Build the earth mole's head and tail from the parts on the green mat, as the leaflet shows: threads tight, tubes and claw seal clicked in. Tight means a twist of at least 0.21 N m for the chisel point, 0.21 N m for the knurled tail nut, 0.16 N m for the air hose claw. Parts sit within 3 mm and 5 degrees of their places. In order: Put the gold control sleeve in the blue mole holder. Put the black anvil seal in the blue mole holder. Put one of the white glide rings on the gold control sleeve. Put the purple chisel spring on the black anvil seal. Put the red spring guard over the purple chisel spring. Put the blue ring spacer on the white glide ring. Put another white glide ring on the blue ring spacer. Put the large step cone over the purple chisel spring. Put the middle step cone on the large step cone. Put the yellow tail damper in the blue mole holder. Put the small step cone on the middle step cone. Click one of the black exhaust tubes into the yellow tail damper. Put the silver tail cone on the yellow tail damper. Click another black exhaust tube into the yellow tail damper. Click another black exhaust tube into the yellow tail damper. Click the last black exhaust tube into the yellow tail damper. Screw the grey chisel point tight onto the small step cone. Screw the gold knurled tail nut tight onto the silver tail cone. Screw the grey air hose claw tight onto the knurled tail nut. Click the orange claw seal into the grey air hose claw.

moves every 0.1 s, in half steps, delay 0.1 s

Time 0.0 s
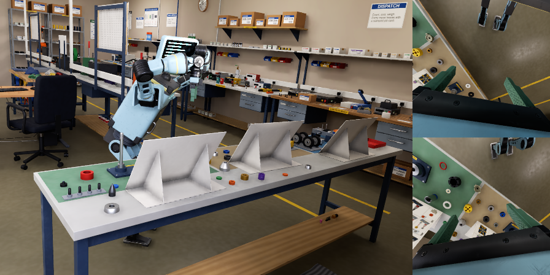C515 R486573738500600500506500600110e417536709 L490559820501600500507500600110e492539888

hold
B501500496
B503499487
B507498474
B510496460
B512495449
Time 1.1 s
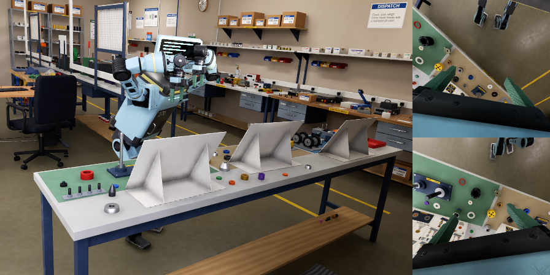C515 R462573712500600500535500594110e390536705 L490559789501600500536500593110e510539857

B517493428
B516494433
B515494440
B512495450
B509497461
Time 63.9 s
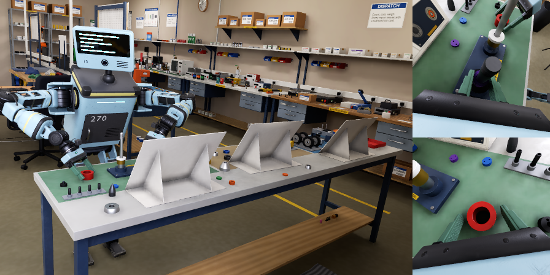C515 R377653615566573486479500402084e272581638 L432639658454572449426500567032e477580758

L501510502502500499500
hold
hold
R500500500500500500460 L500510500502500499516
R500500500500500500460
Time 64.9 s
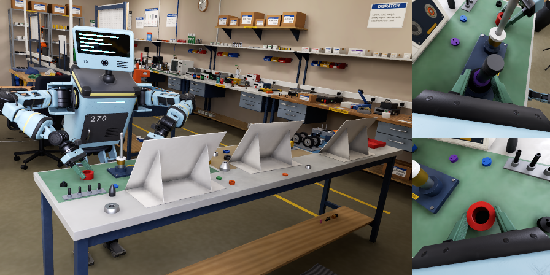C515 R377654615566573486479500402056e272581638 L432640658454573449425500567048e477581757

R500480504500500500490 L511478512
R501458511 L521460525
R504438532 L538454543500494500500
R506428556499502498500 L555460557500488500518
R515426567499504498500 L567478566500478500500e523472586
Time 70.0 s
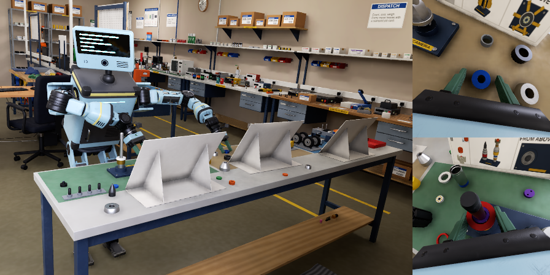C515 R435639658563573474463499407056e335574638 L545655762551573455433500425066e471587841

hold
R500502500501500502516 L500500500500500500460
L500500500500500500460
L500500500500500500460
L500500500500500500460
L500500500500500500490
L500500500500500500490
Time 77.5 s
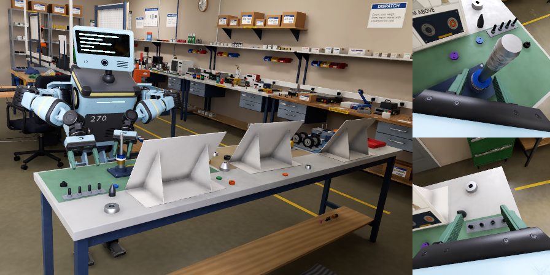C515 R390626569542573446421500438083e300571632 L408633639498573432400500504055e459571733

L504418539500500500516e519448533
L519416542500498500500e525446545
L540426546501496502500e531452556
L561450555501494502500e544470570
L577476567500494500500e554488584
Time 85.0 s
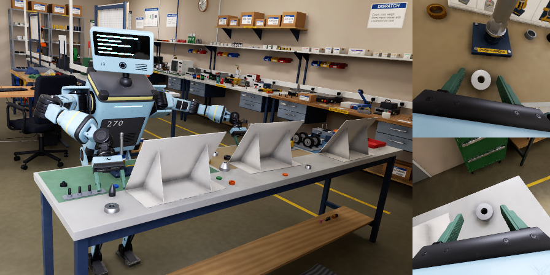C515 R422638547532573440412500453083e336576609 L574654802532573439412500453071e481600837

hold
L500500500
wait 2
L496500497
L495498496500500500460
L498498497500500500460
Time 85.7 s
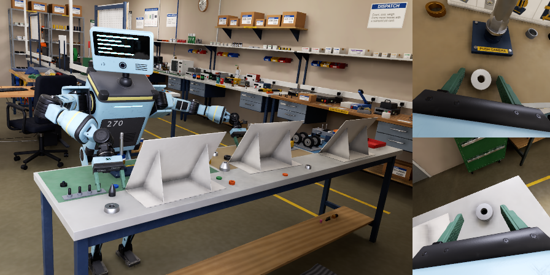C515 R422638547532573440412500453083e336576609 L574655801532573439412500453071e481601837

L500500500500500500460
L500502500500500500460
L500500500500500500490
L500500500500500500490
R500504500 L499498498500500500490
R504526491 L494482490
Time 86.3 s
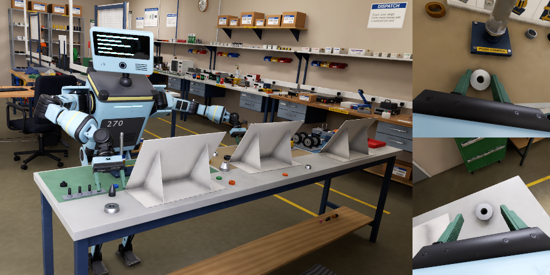C515 R422638547532573440412500453083e336576609 L573654801532573439412500453043e481600837

R507552480 L485464477500504500500
R512570473 L468462447500508500500
R512568473 L451470420500512500500e479494516
R509546483 L443474406500514500500e480498513
R502520495 L442476404500516500500e491494508
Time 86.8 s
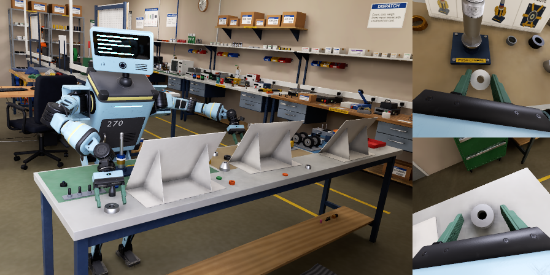C515 R424653541532573440412500453083e343584609 L565647788528573438409500459043e476598840

R500506500 L440476405498516501500e496490505
L440476405498514501500e501490502
Re503494501 L439478403500514500500e508490498
L440476405500514500500e514492492
L440474405498516501500e519490489
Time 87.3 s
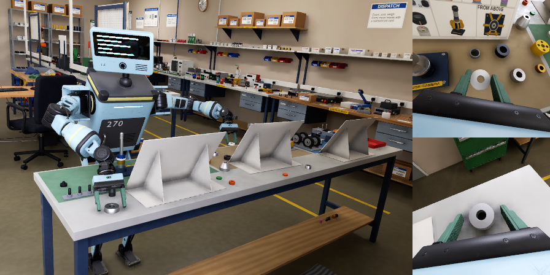C515 R424654541532573440412500453083e344586609 L549640761520573435404501471043e475596841

L438478406501516502500e524488486
L437478409500514500500e529488482
L435476408500514500500e530488481
L433474409500516500500
L432474412500516500500
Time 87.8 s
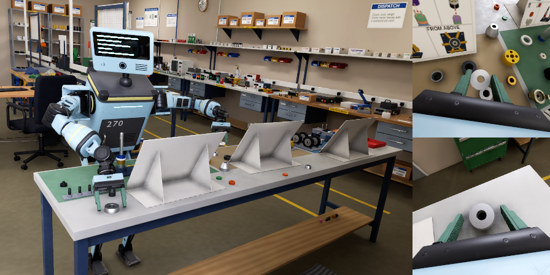C515 R424654541532573440412500453083e344585609 L530633733510573433401501487043e484592836

L431476413498514501500
L429476414498514501500
L427476415500516500500
L429474414500516500500
L429476414500516500500
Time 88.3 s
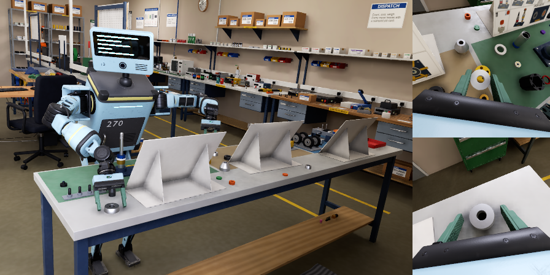C515 R424654541532573440412500453083e344585609 L512627712501573432400500499043e495587826

L427476415500514500500
Re500500500 L428474417500514500500e549470415
L428476417500516500500e545464408
L428474417500514500500e538462401
L423476419500514500500e532466402
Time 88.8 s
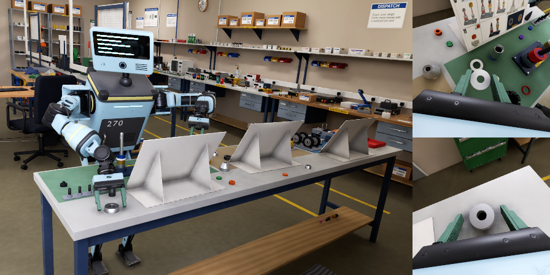C515 R424654541532573440412500453083e344585609 L492620689491573433401500514043e509579804

L419474424499516498500e523466398
L415474431500516500500e515466400
L409476436500514500500e508464404
L404476444498514501500
L401474450498514501500
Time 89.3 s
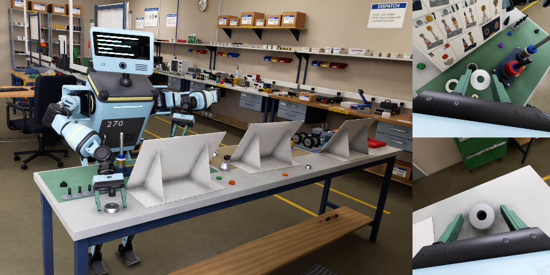C515 R424654541532573440412500453083e344586609 L469614669481573435404500528043e514569776

L399476456500516500500
L394478458500516500500e477466403
L395476460500514500500e471464406
L395476460500514500500e463468406
L396478462500514500500e458474409
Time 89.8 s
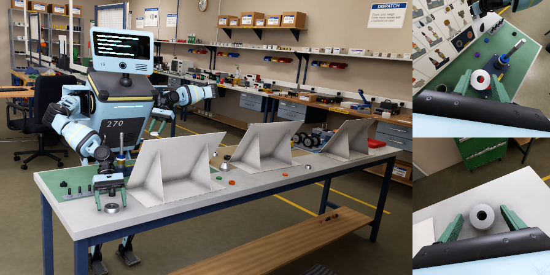C515 R424654541532573440412500453083e344585609 L441607657472573438409500541043e509561749

L396476462498514501500e451474413
L399476463498514501500e449476421
L416480469500512500500e452482435
L439486477500510500500e466490455
L468492488
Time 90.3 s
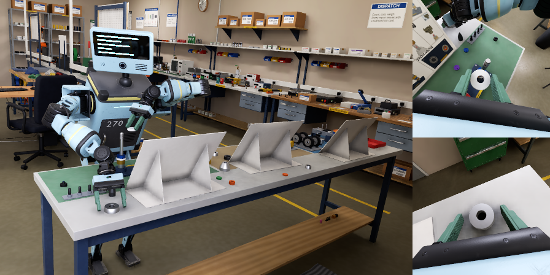C515 R424654541532573440412500453083e344586609 L415601647465574442414500552043e496554727

hold
hold
hold
R500500500500500500460
R500500500500500500460
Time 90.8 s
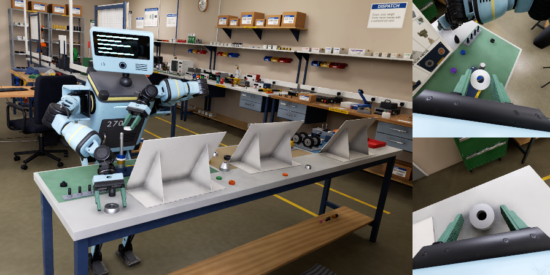C515 R424654541532573440412500453083e344586609 L413601647464573442415500553043e494554724

R500500500500500500460
R500500500500500500460
R500500500500500500490
R500500500500500500490
R500496500500498500490 L498500497
R500478504 L487502482
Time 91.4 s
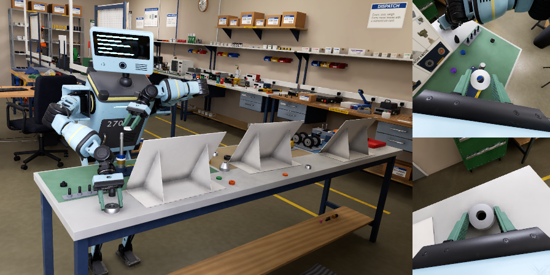C515 R424654541532573440412500453056e344585609 L413601646464573442415500553043e494554724

R501456513500496500500 L477504467
R501434534499492498490 L473508460
R500420553499486498490 L475514464
R502414565500482500490e451446502 L487520480
R503414571500482500500 L497526495
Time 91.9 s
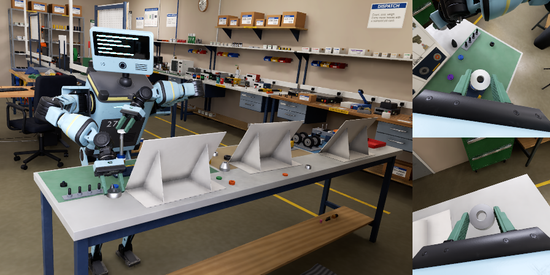C515 R424637552538573443417500444055e334575609 L407604638464573442415500553043e488556715

R504414573500482500500 L500542500
R504416573500482500500 L500560500e501524490
R511420572500478500500 L502572499499500498500
R519420574500474500500 L502578499
R535426574501470502500e500464509 L502574499
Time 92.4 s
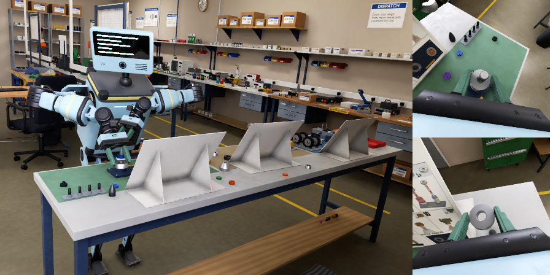C515 R426617570547573450428500431055e326567611 L407618638464573442415500553043e488561713

R553432574500466500500e516466507 L503564498
R572444572500460500500e534476504 L502550499
R579456563500460500500e545484502 L503534498
R570472548500466500500e547492501 L502518499
R553484532501474497500e537500500
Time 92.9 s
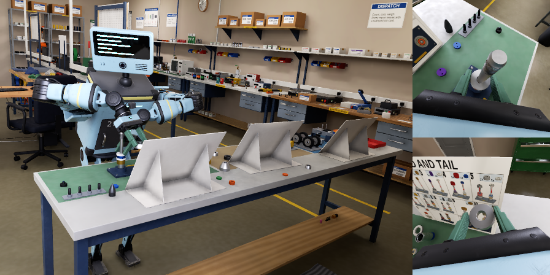C515 R444601589561574471457499410055e334559613 L407631638463572441415500553043e489572711

R528492514501486497500
R508498502
hold
hold
L502510499502500499517
hold
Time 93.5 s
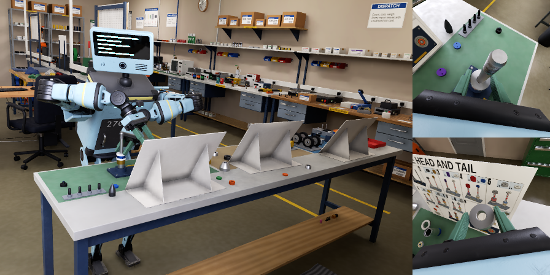C515 R448601591564573475463500407055e336559613 L407631638463572442415500553043e489572711

hold
hold
L505486509
L513466520
L525450532e525458536
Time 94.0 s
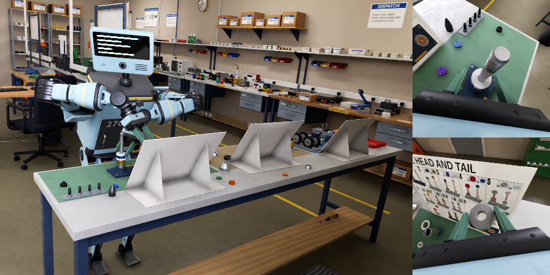C515 R448601591564573475463500407055e336559613 L408629639464573442415500553060e490570713

L540444542e534450552
L558444546500504500513
L573448544500508500500
L585452542500510500500
L589458540501510502500e547488595
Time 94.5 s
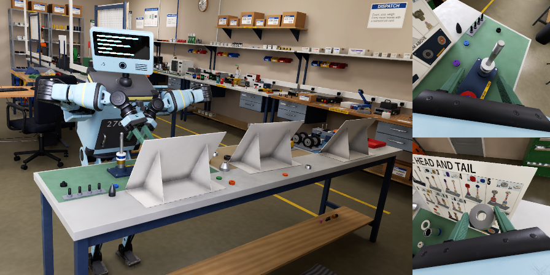C515 R448601591564573475463500407055e336559613 L425614651462573443418501557073e503561732

L590464541501510502500
L590468541500510500500
L592476542500510500500
L595484543502510499500
L597492542502510499500e520530581
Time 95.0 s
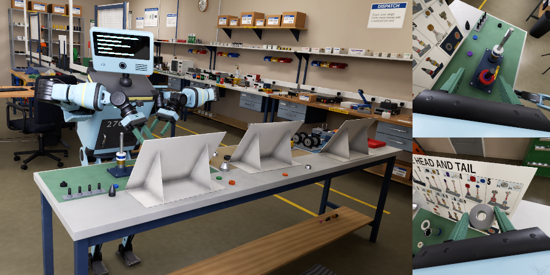C515 R448601591564573475463500407055e336559613 L451607662457573447423501564073e513566758

L595498543501510502500e514526577
L595502543501510502500
L597510542500510500500
L594518541500510500500
L594526541500510500500
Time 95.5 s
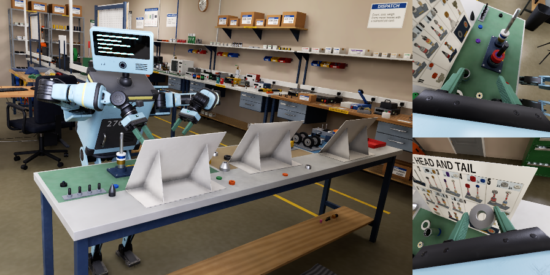C515 R448601591563573475463500407055e336559613 L477609674452573452429500571073e515575776

L591534540499510498500
L587540541499510498500
L586546539500510500500e498516522
L582550536500508500500
L573546532500506500500
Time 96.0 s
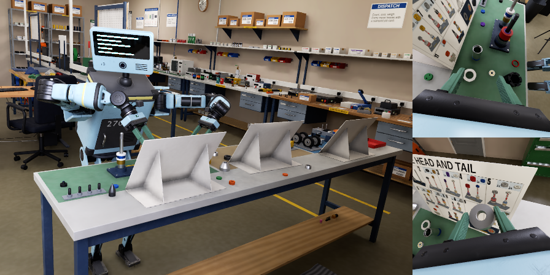C515 R448601591563573475463500407055e336559613 L499619684448573456436500576073e515580784

L555536524500506500500
L536524514
L515510506
hold
hold
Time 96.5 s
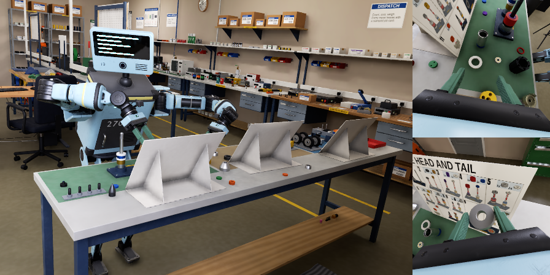C515 R448601591564573475463500407055e336559613 L509626689446573458438500579073e515583785

B496501500
B485504500
B470509500
L496496509499500498500 B458513500
B450515500
L499498503 B448516500
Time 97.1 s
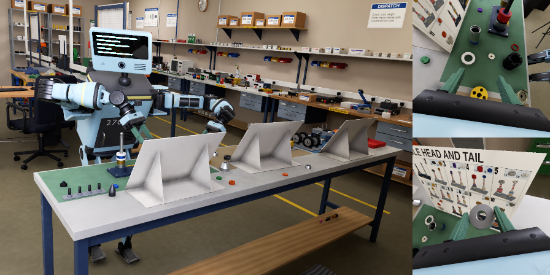C515 R444601602563573475463500407055e332559624 L505626700446573458438500579073e510583796

B452514500
B463511501
B476507501
hold
hold
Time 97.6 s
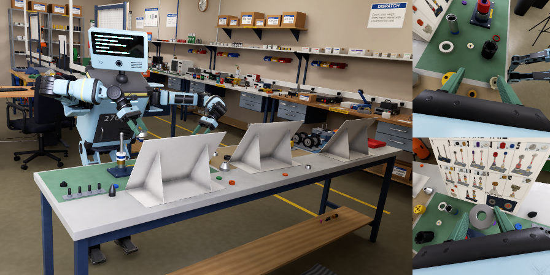C515 R435600625564573475463500407055e323559646 L496625723447573457438501578073e501583818

R501504497 L504504495 B500500500
R494504517 L514506513500494500500
R486504545 L528510533500484500500
R481514564 L549520546500476500500
R476526575 L567530554500470500500
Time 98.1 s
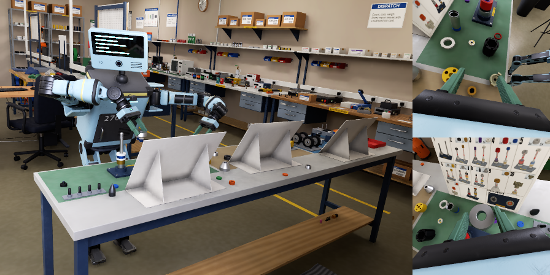C515 R433602631564573475463500407055e320559646 L500627727450573453432500573073e499584825

R474526585501500502500e483492503 L573532560501466502500
R473524591e490490503 L573530565500464500500
R471526592e497496502 L574532566500464500500
R474526584 L571530561500468500500
R480520566 L557524548500474500500
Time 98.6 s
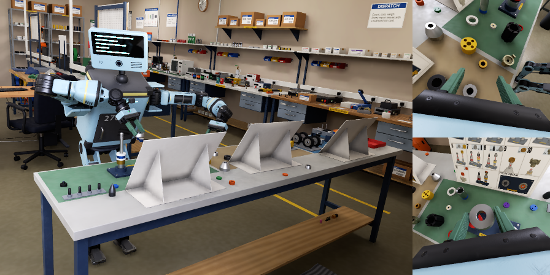C515 R426609652563573474463500407055e318558647 L518635742465573441414500551073e495586838

R487514546502500499500 L539514533500482500500
R493508525 L520508519502490499500
R498502508e502490503
Re502490503
hold
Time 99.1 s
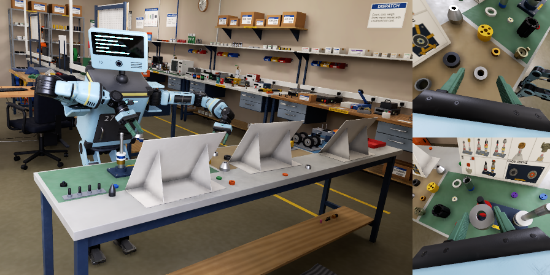C515 R423612663563573475463501407055e319558646 L527639750474573437407500537073e493586843

hold
R520498491 L493528488
R541496484 L487554477
R553500480 L486570471
R550506479 L486568471
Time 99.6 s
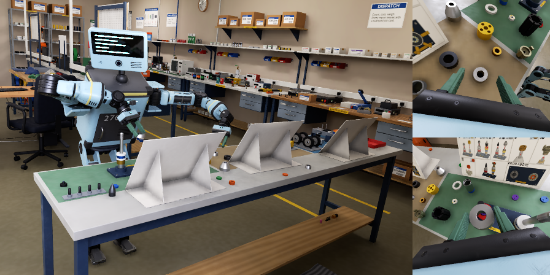C515 R427612661563573475463501407055e322558646 L525644748474574437407500538073e494587841

R532512487 L490546483
R510520497 L497520495
R498536501e508514498
R498554501e511524496
R501564502e515534494
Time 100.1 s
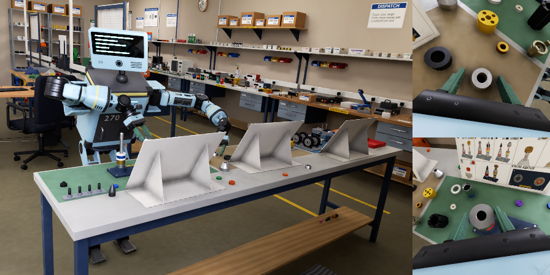C515 R435619658563573475462500407055e330563646 L523655744474573437407500538073e495590837

R498562501e513534495
R498550501500500500500e509530495 L500500500e500496500
R498532501 Le500492500
R498514501
hold
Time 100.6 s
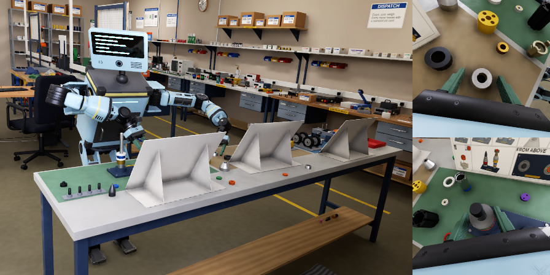C515 R435632658563573474462500407055e332569644 L523655744474573437407500538073e495589837

hold
hold
R498506501501500502518 L497500499500498500460
L497498499500498500460
R500502500 L498500501500500500460
L500500500500502500460
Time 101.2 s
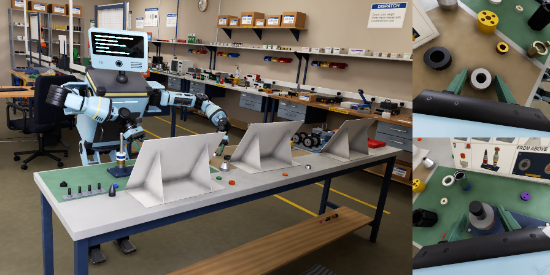C515 R434633658563573474462500407073e332569644 L523655744475573437407500537053e495589837

L500500500500500500490
L500500500500500500490
R498496501 L499498498500500500490
R485480506 L494482494
R470462512500498500500 L485464485
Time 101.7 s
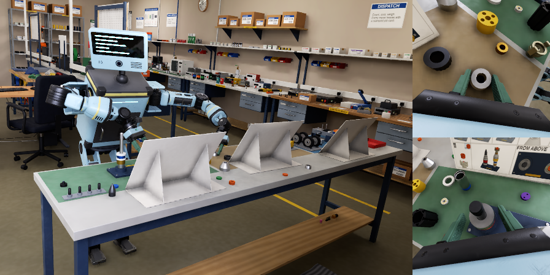C515 R434632659563574474462500407073e332569644 L523654744474573437407499537046e495589837

R452448517500488500500 L462456469
R443444521500476500511e422466505 L439458449
R444452522500464500500e415470508 L429462439
R445462521500452500500e413480512 L426466434
R449470519501448502500 L428470437
